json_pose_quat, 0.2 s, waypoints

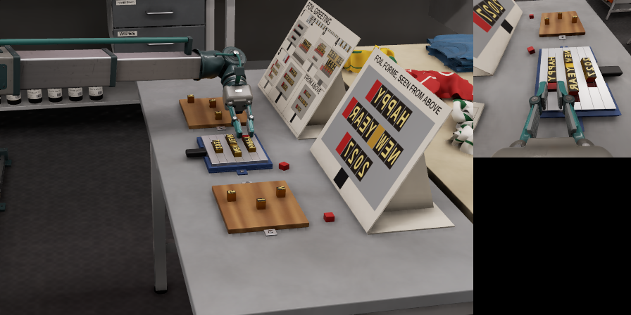R 900 50 39, -1 -87 -50, -100 1 0, 17. Base. Camera 482 -1742 808, 20 89 -42, 98 -21 2
{"arm": {"position": [0.900, 0.050, 0.039], "rotation": [0.356, 0.606, -0.616, 0.354], "gripper": 0.017}, "base": [0.000, 0.000, 0.000]}

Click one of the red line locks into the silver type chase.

{"arm": {"position": [0.900, 0.049, 0.038], "rotation": [0.356, 0.609, -0.616, 0.350], "gripper": 0.028}}
